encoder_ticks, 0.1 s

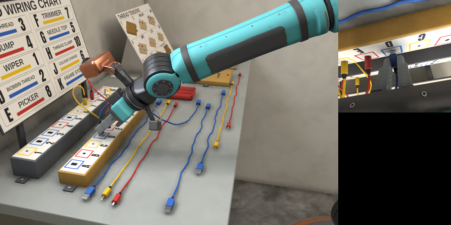R joints -15 -1 115 -23 22 29, 763 149 60, 72 4 -69, -6 100 -1, 11. Base. Camera 359 842 455, 28 -87 -41, -95 -31 0
1882,2037,3351,1784,2299,2382,11,0,0,2048

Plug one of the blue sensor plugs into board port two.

1881,2032,3339,1795,2311,2371,0,0,0,2048
